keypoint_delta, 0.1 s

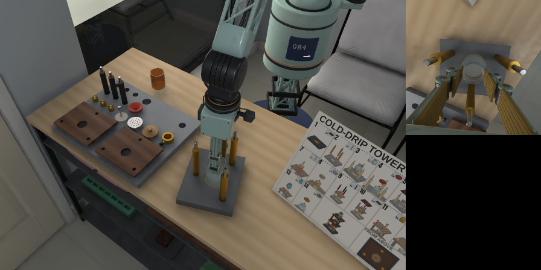R 54 828 648, 0 100 0, -29 0 -96, 51. Base. Camera 1774, 1 74 67, 100 -1 0

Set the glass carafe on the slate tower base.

R500504500497500489503500511 B500500500
